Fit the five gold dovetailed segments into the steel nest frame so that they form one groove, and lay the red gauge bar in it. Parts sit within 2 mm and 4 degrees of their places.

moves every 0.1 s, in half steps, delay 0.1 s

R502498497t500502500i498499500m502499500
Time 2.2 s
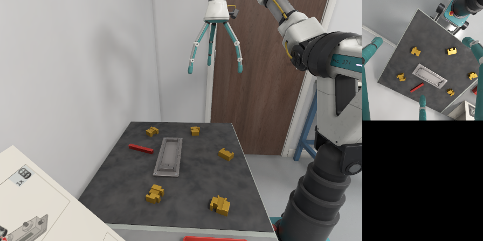C527 R530534413500600500500500400175t500404700i583548700m417548700e588458481

Rt500506500i493496501m507496501
Rt500507500i477487506m523487506
Rt500508500i474485506m526485506
Rt500510500i474485504m526485504
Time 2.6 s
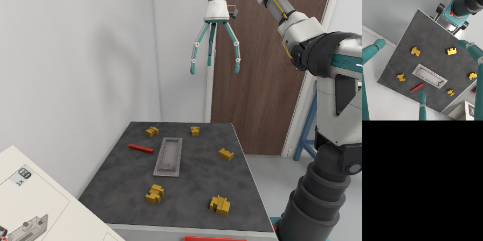C527 R530534413500600500500500400152t500411700i568539703m432539703e588458481

Rt500511500i474485502m526485502
Rt500512500i478487500m522487500
Rt500511500i482490498m518490498
Ri489494497m511494497
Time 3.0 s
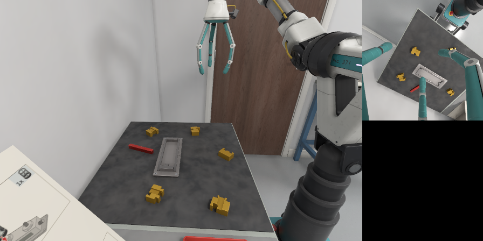C527 R530534413500600500500500400092t500426700i536521706m464521706e588458481

Ri491495496m509495496
Ri492495496m508495496
Ri493496497m507496497
Ri496498498m504498498
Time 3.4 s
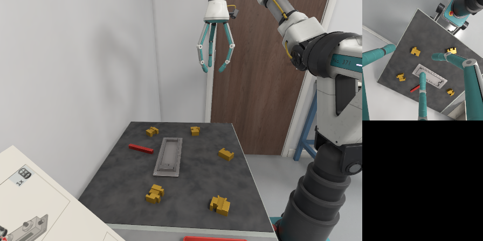C527 R530534413500600500500500400070t500431700i524514701m476514701e588458481

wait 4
R504496498
R505496496
hold
hold
hold
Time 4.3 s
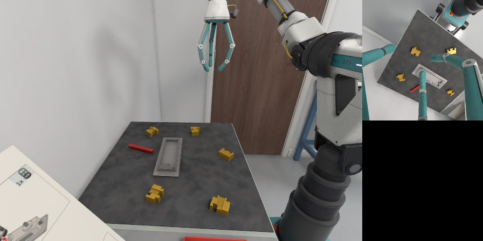C527 R530534413500600500500500400066t500431700i521512700m479512700e588458481

hold
R503496499
R501496505499502502500
R500496512499504502500
R497494521498508503500e519508515
R496492528498510503500e526508519
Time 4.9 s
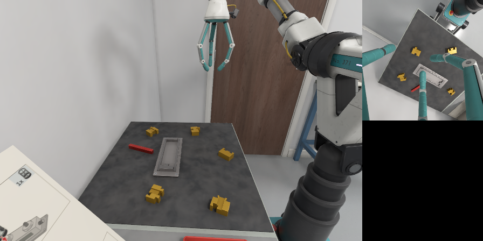C527 R530533414500600499498499400066t500431700i521512700m479512700e589459482

R495492536497512505500e533512523
R495492545497514505500e539516529
R495492553494518506500e544520532
R496494560494520506500e550526538
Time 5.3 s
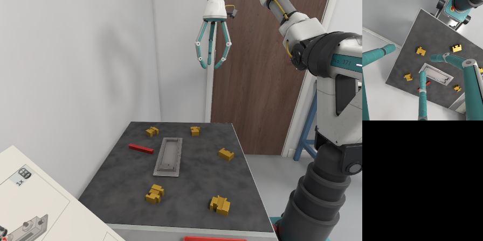C527 R529532421497600497491497400066t500431700i521512700m479512700e594460485

R497496565492520507500e553530540
R499498571492522507500e557536542
R499502573489522507500e559542543
R501506574487524506500e559550545
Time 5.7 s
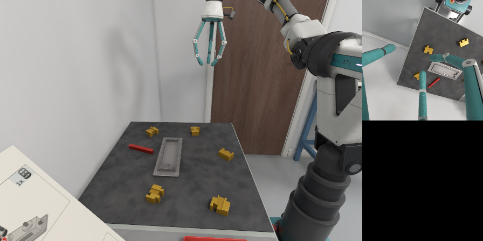C527 R527532432492599493479491403066t500431700i521512700m479512700e603464491

R503512575485522505500e558558544
R504518574484522504500e555566545
R505526567484522504500e553572544
R505534560481520505500e547580543
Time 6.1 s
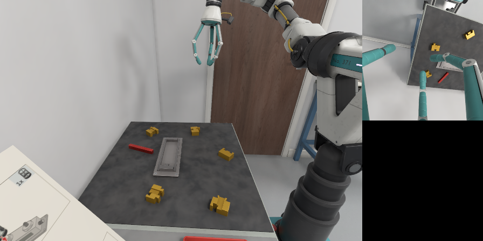C527 R527534445488598484467481408066t500431700i521512700m479512700e613473498

R502542552479518504500e541588542
R500548544477516503500e533594539
R497556533477512500500
R494562519477510500500
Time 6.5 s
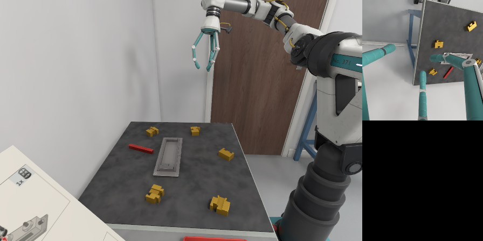C527 R527542454483595473458468415066t500431700i521512700m479512700e620487505

R489566503478506499500e497606529
R482568487478502499500e484604523
R477568471479498497500e473602519
R474568457479494497500e463594513
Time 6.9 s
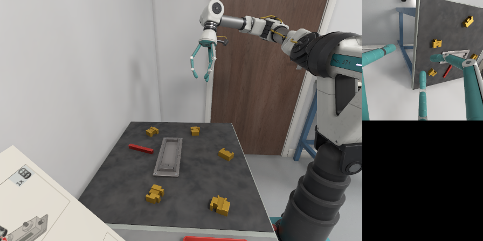C527 R525553454483590460455457422066t500431700i521512700m479512700e621504510

R471566442481490496500e450588506
R467562428485488498500e441582503
R466558418488484498500e429574496
R467552409490482497500e424556491
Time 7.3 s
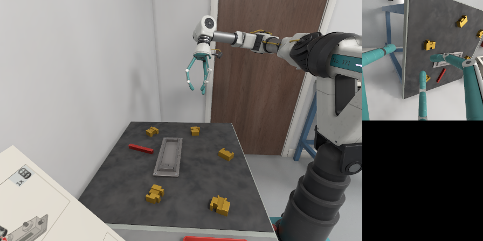C527 R520564444487586450458449424066t500431700i521512700m479512700e612520512

R470546404494478499500e418540486
R472542401498476499500e414526481
R474540400503474499500e407514477
R479534400507474500500e406506471
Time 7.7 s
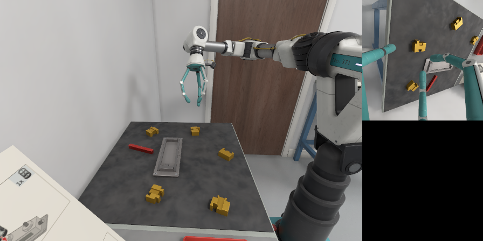C527 R515573428495584446468447422066t500431700i521512700m479512700e597529509

R480530406511474501500e406494467
R485526413513476501500e413482466
R487524421515476502500e415470463
R489524431519476504500e421462461
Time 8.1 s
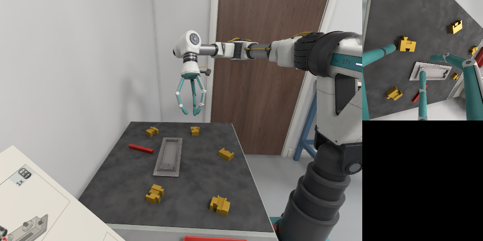C527 R512578412503587450480452415066t500431700i521512700m479512700e581529504

R489522443522478506500e426454460
R492518454524480507500e433450460
R492516466525482505500e445444464
R492512474525482505500e450440462
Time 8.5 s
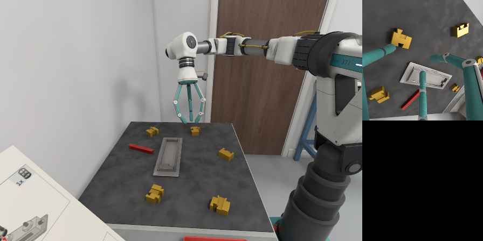C527 R510583404506592462493463407066t500431700i521512700m479512700e567521497

R490510485527484506500e456436461
R488508493526486508500e462440462
R488506500526490508500e471442467
R487504506524490507500e476446470
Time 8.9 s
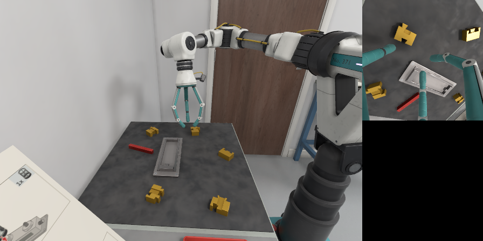C527 R508586403506597477503477403066t500431700i521512700m479512700e559511490

R488502509524492507500e480448470
R489498512521494507500e485450470
R489498515519496506500e489456475
R489496515518496505500e493460480
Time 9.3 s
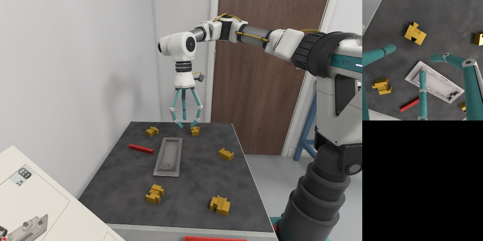C527 R505586405503599490508490401066t500431700i521512700m479512700e555501484

R492496514514496503500e494470483
R494496510511498504500e499476490
R496496507508498502500e500482493
R498496503505498503500e499492495
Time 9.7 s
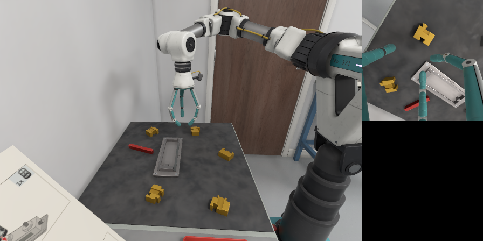C527 R503586409501600498509498400066t500431700i521512700m479512700e553495481

hold
R502496501502500501500
hold
hold
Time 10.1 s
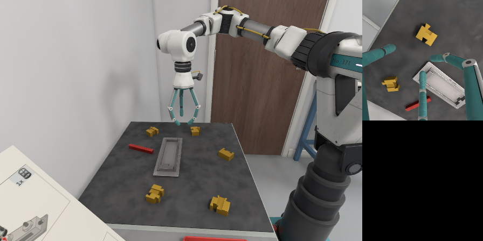C527 R503586409500600500510500401066t500431700i521512700m479512700e553494480

hold
R502510497
R502522497
R501528498
R501524498
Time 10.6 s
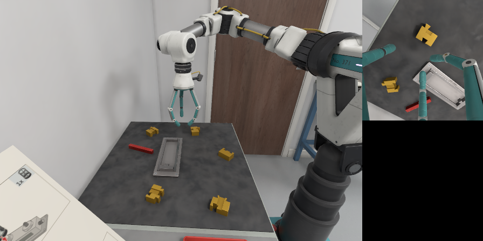C527 R503588409500600500510500401066t500431700i521512700m479512700e553494480

R501514498
hold
hold
hold
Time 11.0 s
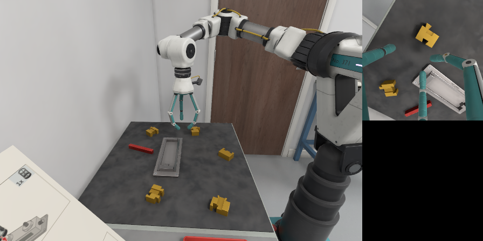C527 R503591409500600500510500401066t500431700i521512700m479512700e552496480

B499500500
B491500500
B478500500
B469500500
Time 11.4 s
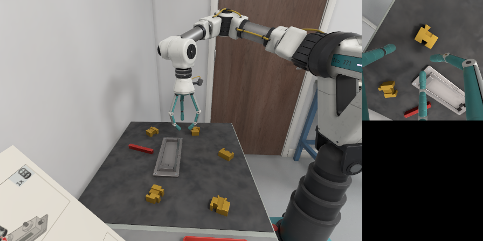C527 R505591409501600500510500401066t500431700i521512700m479512700e554496480

R508494498 B471500500
B482500500
hold
hold
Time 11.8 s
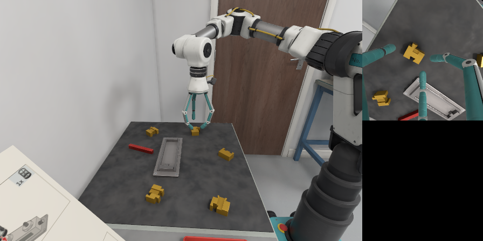C527 R516591409500600500510500401066t500431700i521512700m479512700e565496480

hold
hold
hold
hold
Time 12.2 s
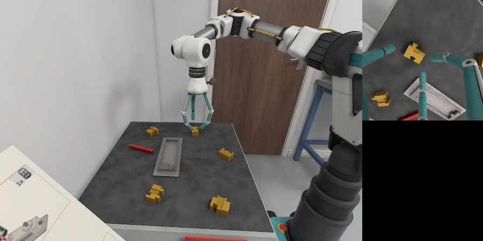C527 R516591409500600500510500401066t500431700i521512700m479512700e565496480

R501512498500502500500
R501526498500504500500
R501536498
R501536498
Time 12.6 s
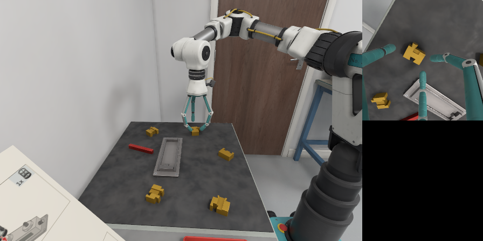C527 R515594409500600500509500400066t500431700i521512700m479512700e564497480

R501528498
R501518498
hold
hold
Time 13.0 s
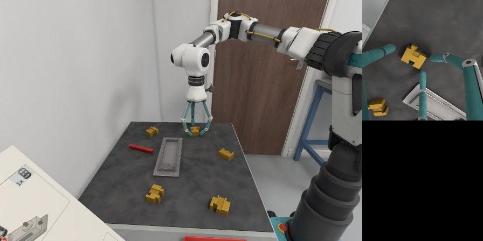C527 R515599409500600500508500400066t500431700i521512700m479512700e563499479

hold
hold
Rt500526500i491494500m509494500
Rt500529500
Rt500525499
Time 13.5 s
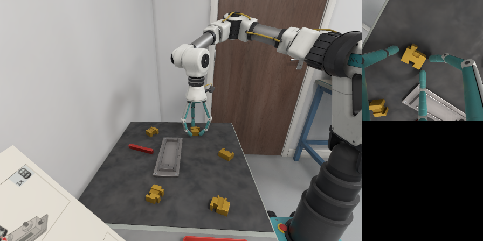C527 R515599409500600500508500400048t500446700i516509700m484509700e563499479

R502498497t500512499i497498500m503498500
Rt500517498i495496499m505496499
Rt500521497i494494498m506493498
Rt500525496i492490496m508490496
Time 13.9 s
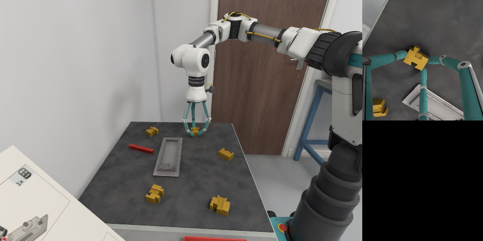C527 R515599409500600500508500400038t500458700i513511701m487511701e563499479

Rt500526495i491486495m509485495
Rt500526495i490481494m510481494
Rt500527494i490477492m511477492
hold
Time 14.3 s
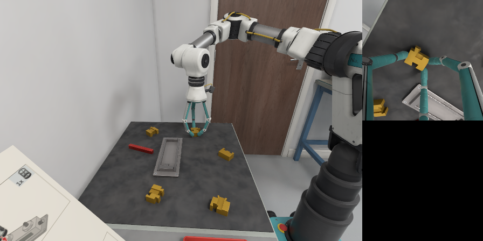C527 R515599409500600500508500400036t500460700i512511700m488511700e563499479

R503498499
hold
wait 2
R501480498
R500464496502498501500
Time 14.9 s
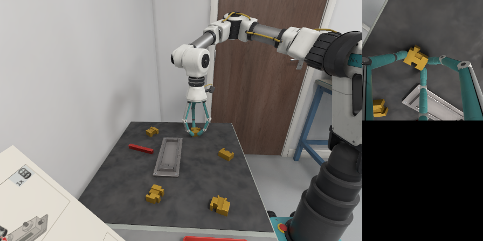C527 R515599409500600500508500400035t500459700i512509700m488509700e563499479

R496452486502490501500
R493450473500480500500
R480456447500458500500
R465466420500434500500e452490438
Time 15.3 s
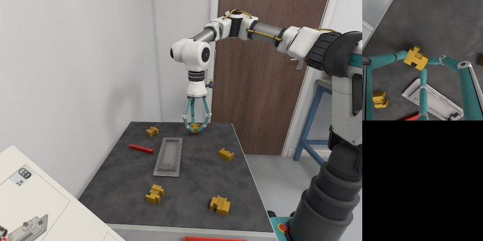C527 R515593408500600500513500401035t500458700i512509700m488509700e563497479

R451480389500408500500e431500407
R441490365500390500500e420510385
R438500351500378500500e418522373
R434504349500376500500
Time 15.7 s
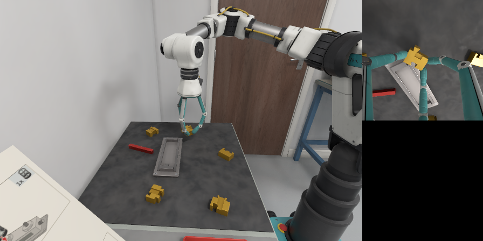C527 R507589392501600500557500418035t500458700i512509700m488509700e553496465

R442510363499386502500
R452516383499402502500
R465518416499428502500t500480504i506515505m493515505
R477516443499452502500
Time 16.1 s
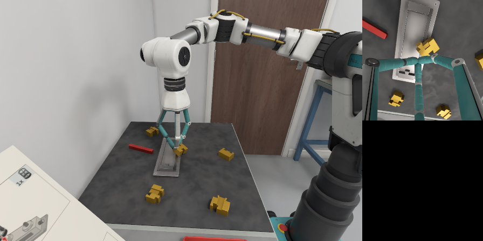C527 R496591368501600501596499471012t500483695i506491694m495492694e541501443

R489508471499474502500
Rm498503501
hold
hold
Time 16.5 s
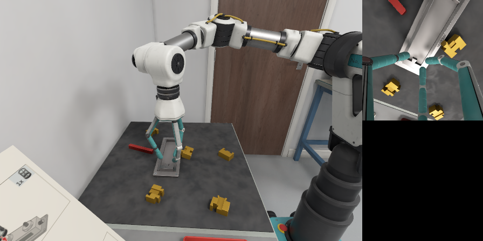C527 R493593361501600501600499492030t500463699i511507699m489507699e539504436

hold
Rt500479500i510505500m490506500
Rt500471500
Rt500473500
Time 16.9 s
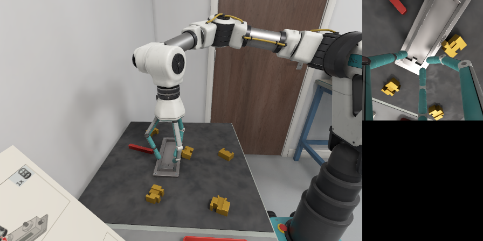C527 R493593361501600500600499492046t500450700i516509699m484510699e539504436

hold
hold
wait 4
R506496501503490499500
R510496506504480500500
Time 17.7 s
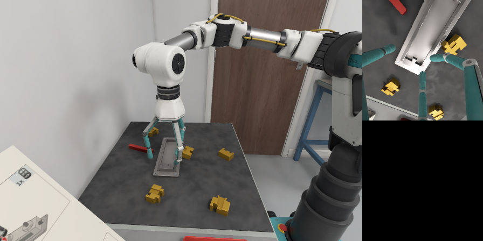C527 R493593361501600500600499492066t500431699i521512699m479513699e539504436

R521494516508458502500
R529496526511438501500
R540496539514414503500
R549498547517394507500
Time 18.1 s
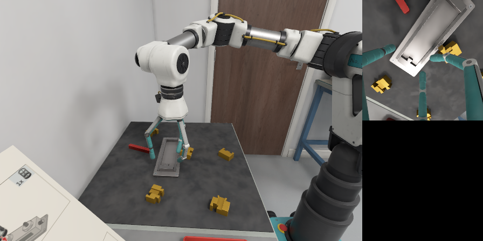C527 R496592364500600504599500513066t500431699i521512699m479513699e539503437

R557496553519382511500
R558496556517380514500e528472567
R554498551514392515500
R546498545511408513500
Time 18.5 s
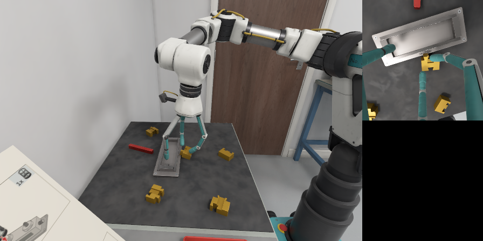C527 R503592373489599511571501570066t500431699i521512699m479513699e543499446

R535498532507432508500
R525498521504454505500
R513498510502476504500
hold
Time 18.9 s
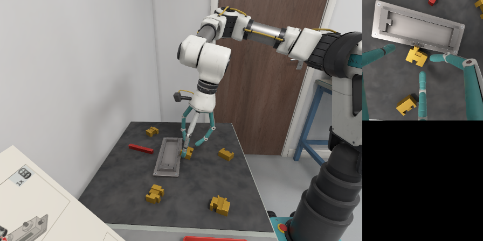C527 R509592380478597507533500594066t500431699i521512699m479513699e548497456

hold
hold
R501506498
R498516499
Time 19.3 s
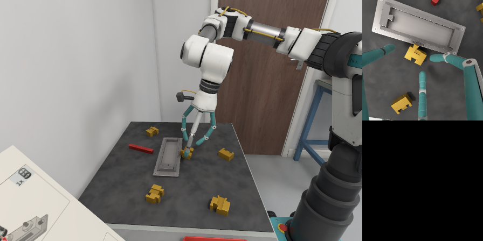C527 R509592380476597507529500596066t500431699i521512699m479513699e548497457

R496524500501498498500
R494528499
R496524500
R498518499
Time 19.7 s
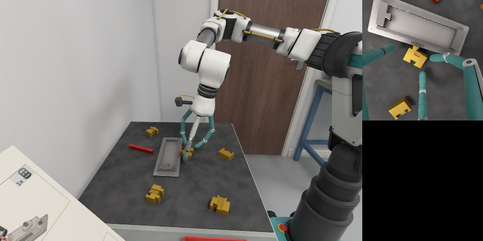C527 R509596380477597507528500596066t500431699i521512699m479513699e548499457

R498510499
R501504498
hold
hold
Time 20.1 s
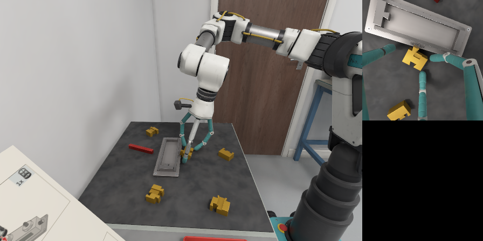C527 R508598381477597507528500596066t500431699i521512699m479513699e547500457

Rt500514500i490495500m510494500
Rt500529500
Rt500528500
hold
Rt500513499i498498500m502498500
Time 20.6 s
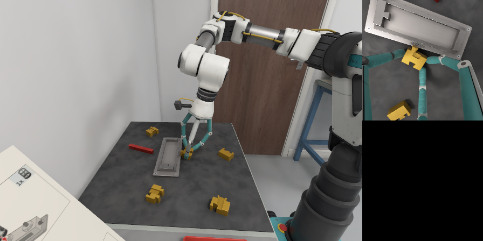C527 R508598381477597507528500596038t500455700i512508699m487508700e547500457

Rt500518498i497495499m503495499
Rt500522497i497492499m504491499
Rt500524496i496487498m505487498
Rt500526495i495483497m505483496
